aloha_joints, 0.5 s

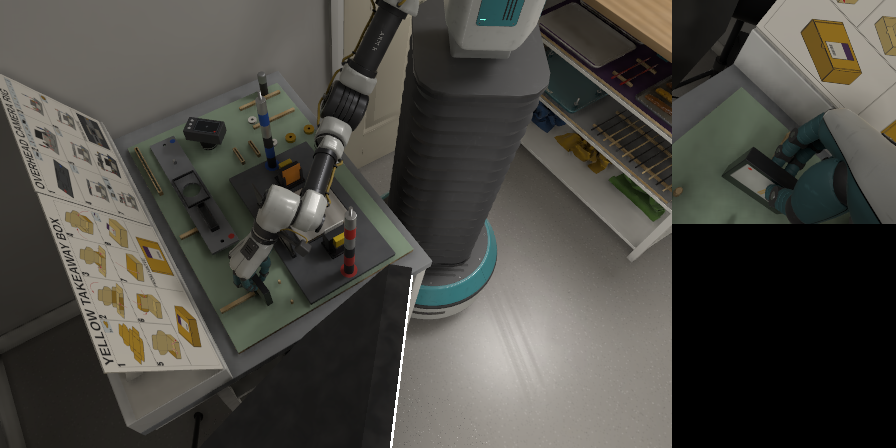R joints 24 25 64 0 -60 41, 529 -513 876, 1 1 -100, 70 -72 0, 10, tips 16 32 124, 23 58 125, 5 57 125, -9 40 59, -21 40 54. Torso joints 447. Base. Camera 1024 -293 1948, -52 -3 -85, -5 100 -1
[0.415, 0.441, 1.117, -0.005, -1.047, 0.723, 0.11, 0.016, 0.032, 0.124, 0.023, 0.058, 0.125, 0.005, 0.057, 0.125, -0.009, 0.040, 0.059, -0.021, 0.040, 0.054, 0.447, 0.000, 0.000, 0.000]

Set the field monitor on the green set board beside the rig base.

[0.394, 0.483, 1.367, 0.043, -1.309, 0.749, 0.00, 0.018, 0.059, 0.113, 0.021, 0.046, 0.120, 0.005, 0.043, 0.118, -0.010, 0.041, 0.057, -0.021, 0.041, 0.051, 0.447, 0.000, 0.000, 0.001]
